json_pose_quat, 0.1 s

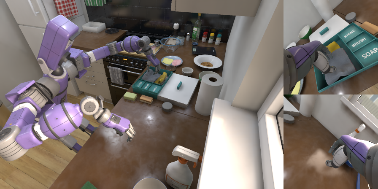R 587 -211 133, 9 1 -100, 99 9 9, 28, tips 15 25 124, 21 69 125, 4 69 125, -13 69 121. L 561 391 86, -19 4 -98, -96 20 19, 33, tips 15 -22 125, 21 -70 126, 4 -71 126, -12 -72 122. Base. Camera 812 -594 754, -25 71 -66, 96 29 -5
{"right": {"position": [0.587, -0.211, 0.133], "rotation": [0.031, 0.674, 0.737, 0.033], "gripper": 0.028, "thumb": [0.015, 0.025, 0.124], "index": [0.021, 0.069, 0.125], "middle": [0.004, 0.069, 0.125], "ring": [-0.013, 0.069, 0.121]}, "left": {"position": [0.561, 0.391, 0.086], "rotation": [0.062, 0.626, -0.774, -0.076], "gripper": 0.033, "thumb": [0.015, -0.022, 0.125], "index": [0.021, -0.070, 0.126], "middle": [0.004, -0.071, 0.126], "ring": [-0.012, -0.072, 0.122]}, "base": [0.000, 0.000, 0.000]}

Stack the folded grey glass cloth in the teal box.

{"right": {"gripper": 0.029}, "left": {"position": [0.571, 0.386, 0.086], "rotation": [0.063, 0.626, -0.773, -0.080], "gripper": 0.034, "middle": [0.004, -0.072, 0.125], "ring": [-0.012, -0.071, 0.122]}}
